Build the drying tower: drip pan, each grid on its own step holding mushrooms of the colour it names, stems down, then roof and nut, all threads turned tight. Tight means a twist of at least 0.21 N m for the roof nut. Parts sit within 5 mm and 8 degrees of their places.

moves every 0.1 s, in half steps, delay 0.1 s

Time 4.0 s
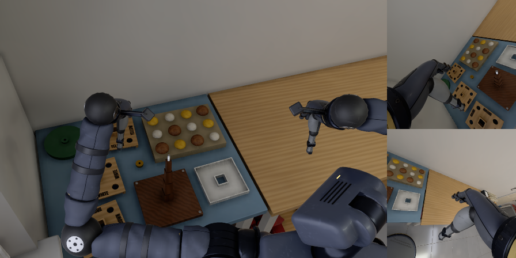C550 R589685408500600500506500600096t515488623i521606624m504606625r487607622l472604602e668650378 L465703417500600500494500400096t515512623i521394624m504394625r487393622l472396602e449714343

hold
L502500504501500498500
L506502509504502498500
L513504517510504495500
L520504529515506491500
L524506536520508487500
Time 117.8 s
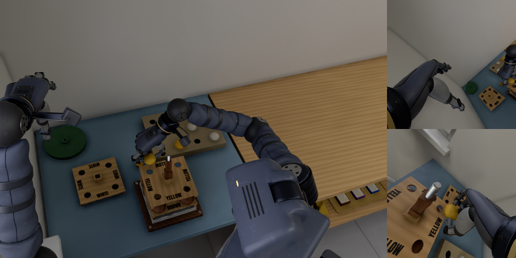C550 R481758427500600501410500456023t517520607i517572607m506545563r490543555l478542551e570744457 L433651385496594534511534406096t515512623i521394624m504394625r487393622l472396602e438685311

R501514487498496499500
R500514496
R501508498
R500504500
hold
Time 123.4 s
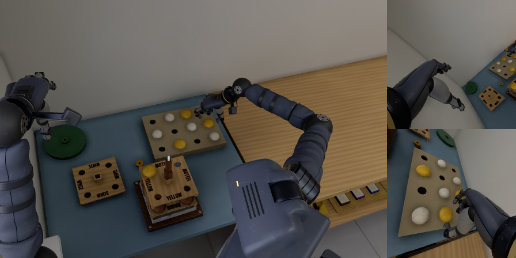C550 R535787503500600501402500518038t515510614i515583615m506543574r490540566l479539560e621732453 L433651385496594534511534406096t515512623i521394624m504394625r487393622l472396602e438685311

R498532499
R498524499
R500514500
R501512498t500504496i501496494
R500518500t502512493i502488493
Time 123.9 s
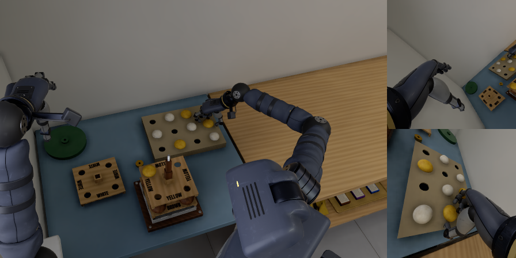C550 R535791503500600501402500519037t515511613i515582613m506543574r490540566l479539560e621735452 L433651385496594534511534407096t515512623i521394624m504394625r487393622l472396602e438685311

R499520502t502512494i502489495
Rt502510496i501491498
Rt499499500i500495499
R499508497t500502500i501493498m500500498r500500498l500500498
R501508498498500499500t500505499i502491497m500500497r500500497
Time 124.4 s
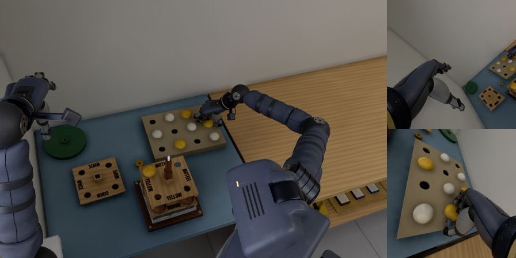C550 R535793503500600501402500519025t516518607i517572608m506543573r490540565l479539559e620735452 L433651385496594534511534407096t515512623i521394624m504394625r487393622l472396602e438685311

Rt500507499i501491497m500500497r500500497l501500497
Rt500507499i501490498m500500497r500500497
Rm500500497r500500497l501501497
Rm500500497r500500497
hold
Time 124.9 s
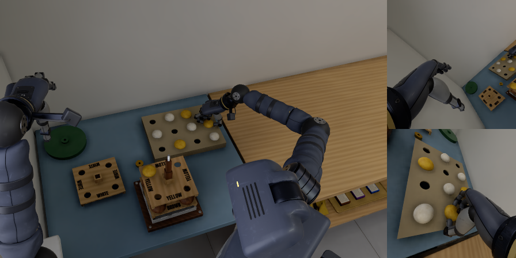C550 R535793503500600501402500519023t516519607i517571608m506543568r490540560l479540555e620736452 L433651385496594534511534407096t515512623i521394624m504394625r487393622l472396602e438685311

Rt501507498m500500497r500501497l500500498
R501506498
R500500500m500500497r500501497l500500498
R500492500
R500474500
R499456497t499504499i501493498m500501499r499501499l500501499
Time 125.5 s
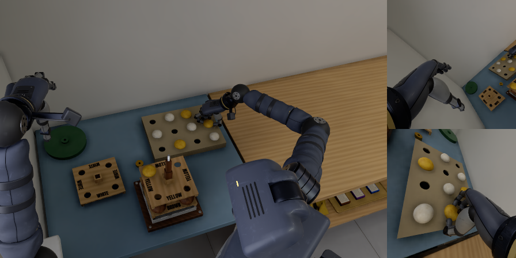C550 R535792503500600500402500518023t517519607i517571608m506543564r490541557l479540552e621734452 L433651385496594533511534406096t515512623i521394624m504394625r487393622l472396602e438685311

R500446493500498500500t499501499i501495498
R498444485500494500500m500501500r500501500l500501500
R491446469500486500500m500500501r500500501
R488452450500478500500l500500501
R486458432500472500500
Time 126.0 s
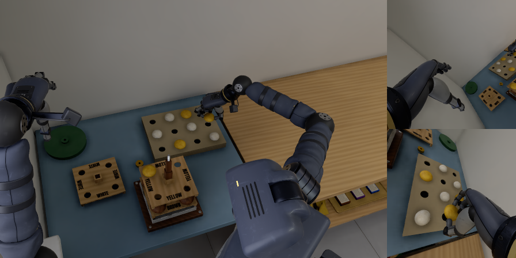C550 R534778498500600501401500511024t516519607i517571608m506544564r490542557l478541552e623729453 L433651385496594534511534406096t515512623i521394624m504394625r487393622l472396602e438685311

R483460421500466500500t500503499m500500501e506476501
R480460415497464501500t500502499e504484500
R480462415497464501500t500503499i501494498
R480464415498462499500t499504499i501493498m500501499r500501499l501500499
R480462415500462500500t499505499i501492497
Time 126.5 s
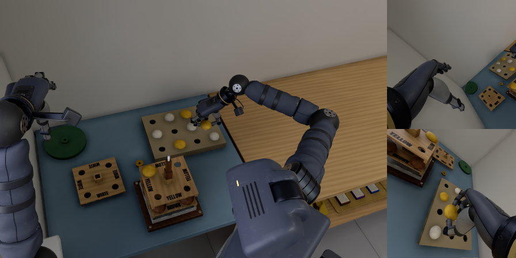C550 R529767476500600500402500479024t517519607i517572608m506544565r490542557l478541552e623726453 L433651385496594534511534406096t515512623i521394624m504394625r487393622l472396602e438685311

R480462415499464502500m500500498l500500499
R481462413497464501500t500506498i501491496m500500499
R481462413498462499500t500507498
R480462415500462500500t500506498i501492497
R480464415500464500500t500507498i501491497
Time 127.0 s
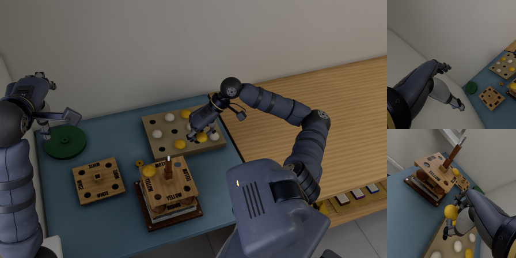C550 R523757452500600501416500446024t516519607i517571607m506545563r490543556l478541551e615731456 L433651385496594534511534406096t515512623i521394624m504394625r487393622l472396602e438685311

R480464415498464499500t500506498i501492497
R480462415498464499500t500503499i501494499m500500499
R480464415498462499500t500502499i501495499m500500501
R482474416500462500500r500500501l501500501
R481488420500464500500
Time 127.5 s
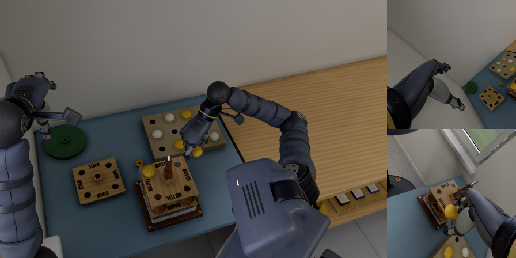C550 R518747429500600501440500420024t516519607i517571608m506545563r490543556l478541551e595737460 L433651385496594534511534406096t515512623i521394624m504394625r487393622l472396602e438685311

R483512426498464499500m500500501
R486534432498466499500
R489546446499472502500
R493548462499478502500
R495540478500488500500
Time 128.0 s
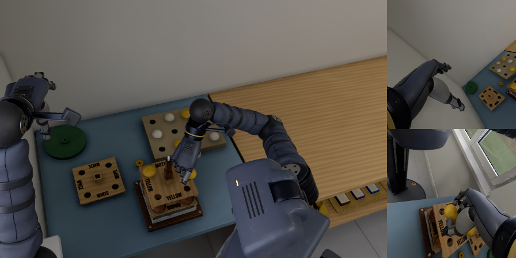C550 R514754411500600501467500406024t516519607i517572608m506545565r490543557l479541552e582745457 L433651385496594534511534406096t515512623i521394624m504394625r487393622l472396602e438685311

R497530489500494500500
R500518496
R500510500
hold
R500502500
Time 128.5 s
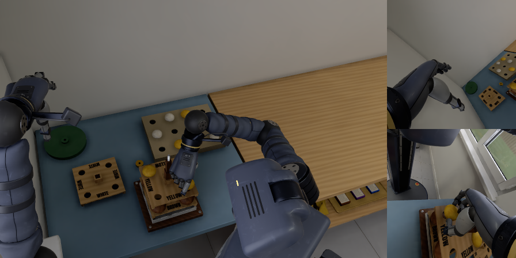C550 R513760409500600500472500404024t516519607i517572608m506545565r490543557l479541552e582747456 L433651385496594534511534406096t515512623i521394624m504394625r487393622l472396602e438685311

hold
hold
R502506501
R503514502
R504520500498500499500
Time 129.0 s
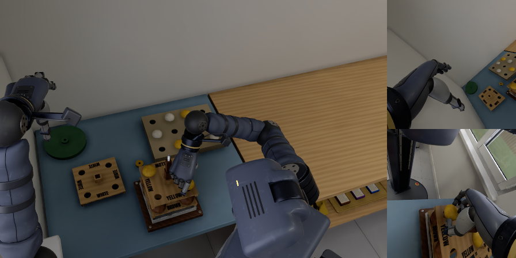C550 R513761409500600500472500404024t516519607i517572608m506545565r490543557l479541552e583748456 L433651385496594534511534406096t515512623i521394624m504394625r487393622l472396602e438685311

R503524499
R500520500
R498514499
R498508499
hold
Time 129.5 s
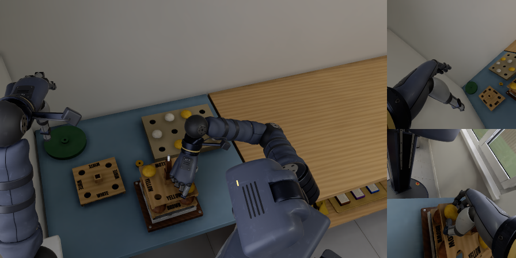C550 R514766409500600500471500404024t516519607i517572608m506545565r490543557l479541552e585750455 L433651385496594534511534406096t515512623i521394624m504394625r487393622l472396602e438685311

hold
hold
R500494500t499501500i500497499
R500490500t499500500i500499500
R500488500t500498500i500501500
R500488500t500497500i500503500
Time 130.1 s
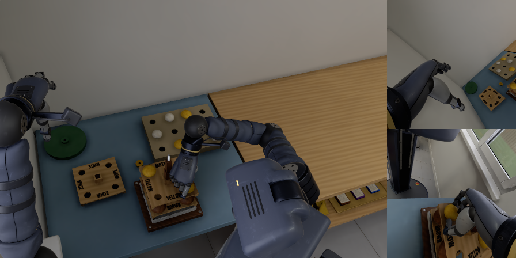C550 R513765409500600500471500404026t516518608i517573608m506545565r490543557l479541552e585749455 L433651385496594534511534406096t515512623i521394624m504394625r487393622l472396602e438685311

R500486500t499496500i500504500
R500482500t499493504i499508504m500499502r500500502l500499502
R500468500t499495506i498508507m500499505r500498504l500500503
R502456501500502500500t500497504m500499507r500500504l500500503
R507452511500506500500t500499502m500500506r500498505l500500503
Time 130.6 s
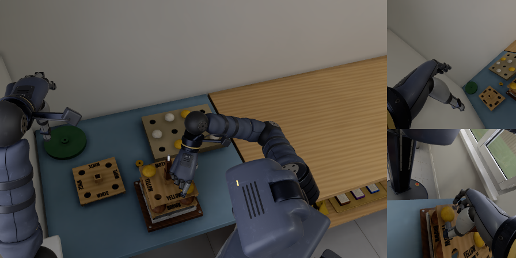C550 R513759409500600500471500404038t515510613i515583614m506544568r490542560l478541555e582746457 L433651385496594534511534406096t515512623i521394624m504394625r487393622l472396602e438685311

R514454527500510500500t500500501m500500504r500499504
R524466553500520500500r500499503l500500502
R533480572500528500500m500500501r500500502
R539490585500534500500m500500501e599462503
R541496594500536500500l500499501
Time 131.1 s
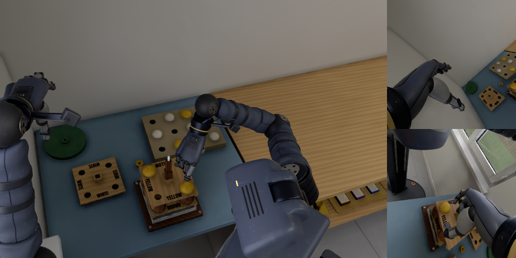C550 R519749422499600500455500411038t515510614i515583615m506544574r490540566l478541558e598738459 L433651385496594534511534406096t515512623i521394624m504394625r487393622l472396602e438685311

R535502595500536500500
R525510593500538500500
R509520595501538498500l501499501
R495530596501538498500
R486540595500538500500
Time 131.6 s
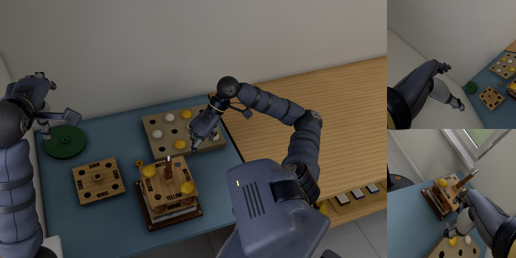C550 R526752448500600499426500433038t515510614i515583615m506544574r490540566l478539559e615731456 L433651385496594534511534407096t515512623i521394624m504394625r487393622l472396602e438685311

R481544594502538501500
R478544592503536499500
R478542592503536499500
R476542591502538501500
R476544591502538501500
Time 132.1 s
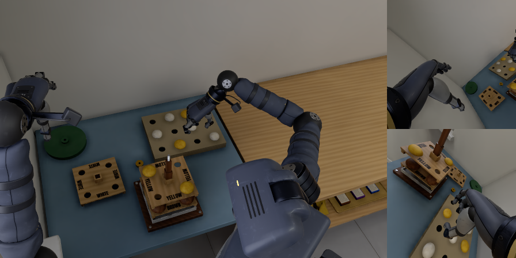C550 R521764474500600500407500463038t515510614i515583615m506544574r490540566l479539559e612735456 L433651385496594534511534406096t515512623i521394624m504394625r487393622l472396602e438685311

R476544591502538501500
R477542594503538499500
R477542594503538499500
R475542590502538501500
R477538582502534501500
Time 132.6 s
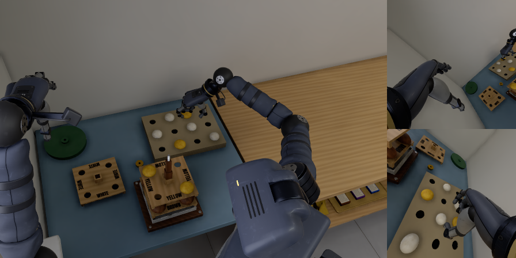C550 R515776500500600500400500498038t515510614i515583615m506544574r490540566l479539559e601741457 L433651385496594534511534406096t515512623i521394624m504394625r487393622l472396602e438685311

R481534568503528499500
R485524547503520499500
R489512529502512501500
R494504513502506501500
R496500502
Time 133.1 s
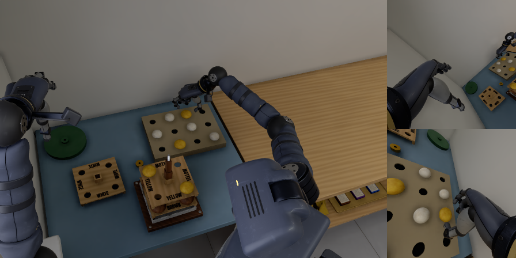C550 R512783514500600500402500518038t515510614i515583615m506544574r490540566l479539559e593742458 L433651385496594534511534406096t515512623i521394624m504394625r487393622l472396602e438685311

hold
hold
R498508499
R500518500
R500530500
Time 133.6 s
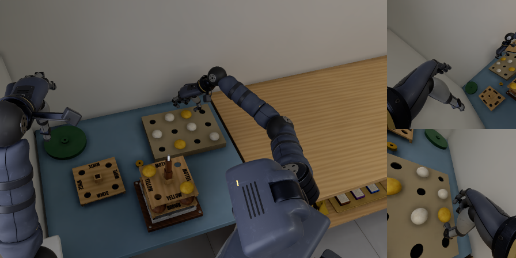C550 R512784514500600500402500518038t515510614i515583615m506544574r490540566l479539559e592743458 L433651385496594534511534406096t515512623i521394624m504394625r487393622l472396602e438685311

R500534500
R500530500
R500522500
R500514500
R499510497t500503496i501496494
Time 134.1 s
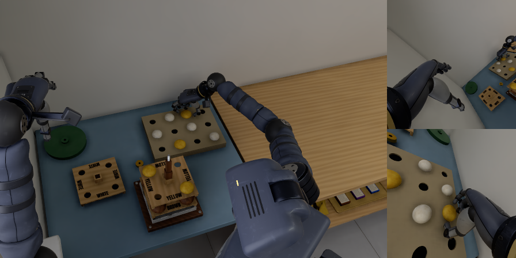C550 R512791515500600500402500519038t515510614i515583615m506544574r490540566l479539559e592745457 L433651385496594534511534406096t515512623i521394624m504394625r487393622l472396602e438685311

R499516497t502512492i502489492
R498518499t502512494i502489494
R499512502t501509497i501491498
R500506500t500500499i500498499
Rt500504498i501495498m500500498r500500498l500500499
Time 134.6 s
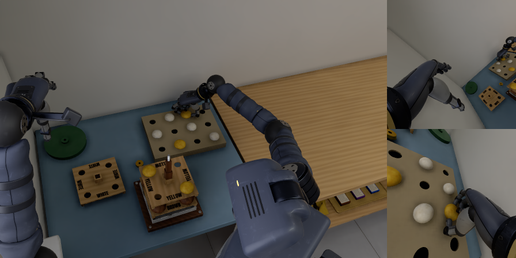C550 R512793514499600501402499518025t516519607i516574608m506544574r490540566l479539559e591746456 L433651385496594534511534406096t515512623i521394624m504394625r487393622l472396602e438685311

Rt500507498i501493497m500500497r500500497l500500497
Rt500508499i501492498m500500497l501500497
Rm500500497r500500497
Rt501508499m500500497r500500497l501501498
Rm500500497l500500498
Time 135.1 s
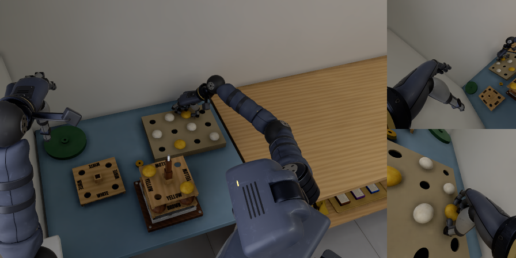C550 R512793514500600501402499518024t516519606i517573607m506544570r490540562l479539556e591746456 L433651385496594534511534406096t515512623i521394624m504394625r487393622l472396602e438685311

Rm500500497r500500497l500500498
Rm500500497l500500498
Rm500500497r500501497l500501498
R500498500
R500488500m500501498l500501498
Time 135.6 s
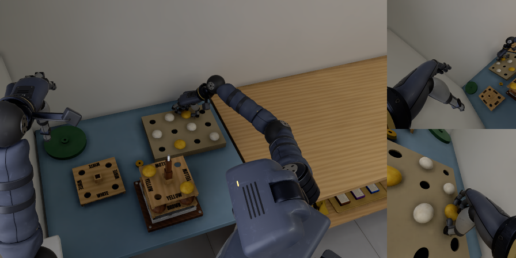C550 R512793514500600501402500518023t516520606i517573607m506544565r491541558l479540553e591746456 L433651385496594534511534406096t515512623i521394624m504394625r487393622l472396602e438685311

R500472500m500501498r499501498e506486506
R501458498e508478510
R500448493500498500500
R500444486500496500500
R496450465498490499500
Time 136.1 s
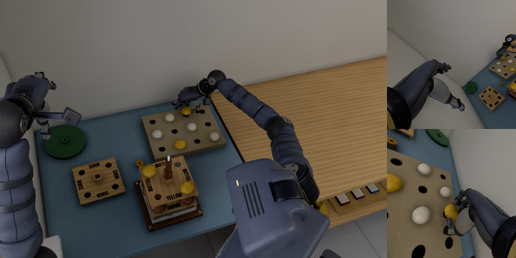C550 R512784513500600501402500517024t517520607i517573607m506545563r490542556l478541551e594742458 L433651385496594534511534406096t515512623i521394624m504394625r487393622l472396602e438685311

R495456443498484499500
R495464421500478500500
R493468406500474500500
R492470399497472501500
R492472399497470501500
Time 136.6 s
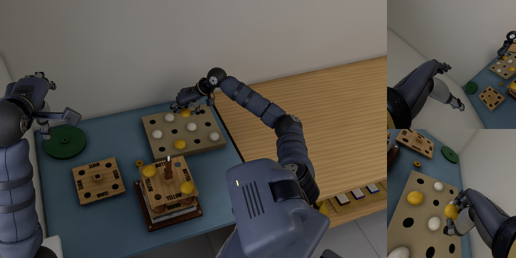C550 R510773494500600501400500499024t517520607i517573607m506545563r490542556l478541551e601740458 L433651385496594534511534406096t515512623i521394624m504394625r487393622l472396602e438685311

R491472398500470500500
R491472398500470500500
R491472398497470501500
R492472399498472499500
R491470398498472499500
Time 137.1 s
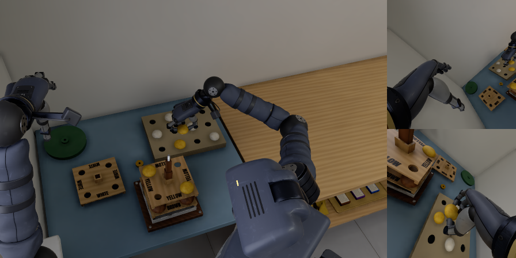C550 R508765466500600501404500471024t517520607i517573607m506545563r490542556l478541551e603739457 L433651385496594533511534406096t515512623i521394624m504394625r487393622l472396602e438685311

R490470399498470499500
R490472402497470501500e475500506
R493476406497472501500
R495484421500478500500
R495494440500484500500
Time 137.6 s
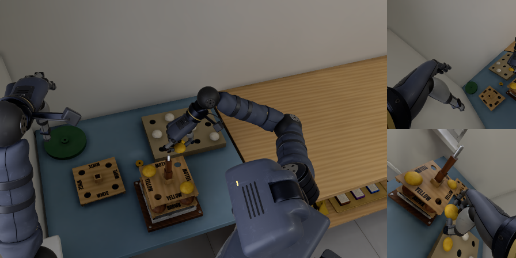C550 R505758439500600500415500447024t517520607i517573607m506545563r490542556l478541551e596740458 L433651385496594534511534406096t515512623i521394624m504394625r487393622l472396602e438685311

R496506465498490499500
R499514483
R500514496499498502500
R500510500
hold
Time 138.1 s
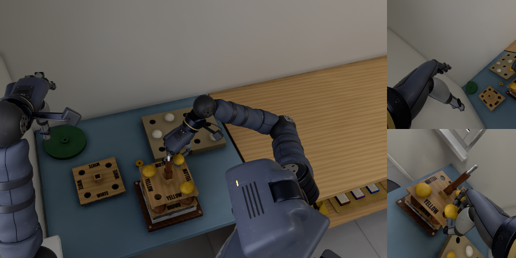C550 R505760433499600500419500441024t517520607i517573607m506545563r490542556l478541551e595742458 L433651385496594534511534406096t515512623i521394624m504394625r487393622l472396602e438685311

hold
hold
R500510500
R501520498499500497500
R501524498
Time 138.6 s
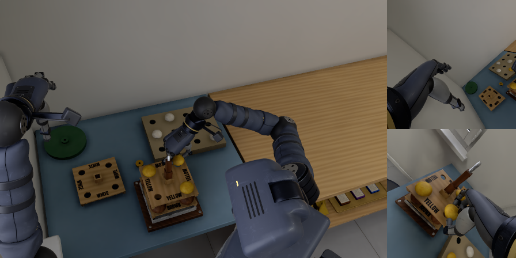C550 R505763432500600500419500441024t517520607i517573607m506545563r490542556l478541551e595743458 L433651385496594534511534406096t515512623i521394624m504394625r487393622l472396602e438685311

R500522500
R500516500
R500512500
hold
hold
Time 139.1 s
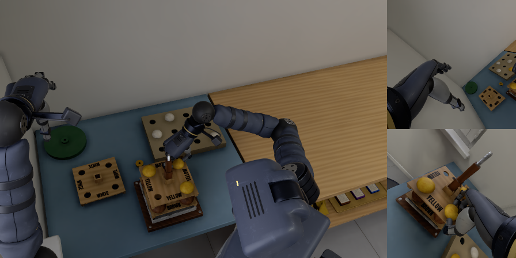C550 R505767432501600500419500441024t517520607i517573607m506545563r490542556l478541551e596744457 L433651385496594534511534406096t515512623i521394624m504394625r487393622l472396602e438685311

Rt499507498i501492497r500502500l500501500
hold
Rt500505499i501494499r500501500
R500496500t500502500i500498500r500499500
R500492500t501499500i500501500l500499500
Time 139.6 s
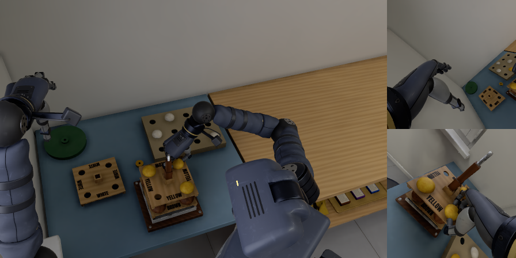C550 R505766432501600500419500441024t516520607i517573608m506545563r490543556l478542551e596744457 L433651385496594534511534406096t515512623i521394624m504394625r487393622l472396602e438685311

R501488498t500498500i500502500
R501488498t499497500i500503500
R500486500t499496501i499503500
R500482500t499491507i499507507m500499505r500499502l501499504
R500472500t500493507i499506507m500498507r500498506l501499503
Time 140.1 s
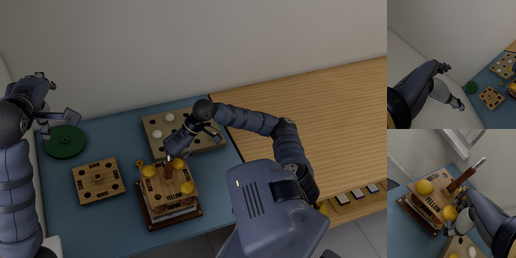C550 R505763432501600500419500441033t515514610i516579610m506544564r490542557l478540552e595743457 L433651385496594534511534406096t515512623i521394624m504394625r487393622l472396602e438685311

R500462500t500496505m500499507r500500505l501499506
R500460507500502500500t500500501i500501501m500500506r500500503
R500466514500506500500r500500502l500499504
R502490532500512500500m500500503r500500502l500500502
R503516549500518500500r500500502
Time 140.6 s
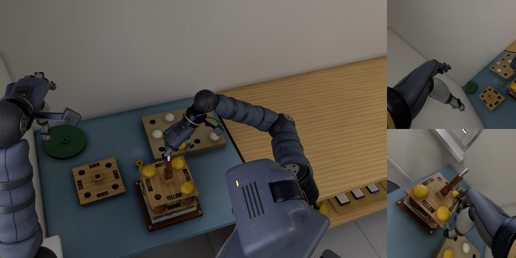C550 R505755436500600500416500445038t515511614i515583615m506543574r490541563l478539559e594740459 L433651385496594534511534406096t515512623i521394624m504394625r487393622l472396602e438685311

R503538563500524500500r500500502l501500501
R504552573500528500500
R504560578500530500500r500500502
R504560578502530501500r500499501
R502558577502530501500
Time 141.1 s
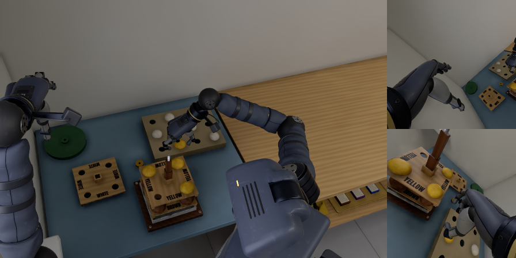C550 R506769456500600499405500469038t515511614i515583615m506543574r490540566l479539560e603741457 L433651385496594534511534406096t515512623i521394624m504394625r487393622l472396602e438685311

R503558575502528501500
R504552569502526501500
R504544559502522501500
R501532540502516501500
R500520523500510500500
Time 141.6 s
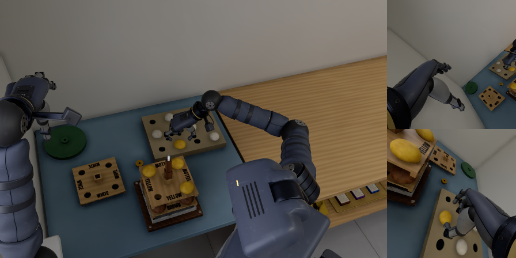C550 R506782473500600500400500490038t515511614i515583615m506543574r490540566l479539560e605744455 L433651385496594534511534406096t515512623i521394624m504394625r487393622l472396602e438685311

R501508510
hold
hold
hold
R500508500
R500518500
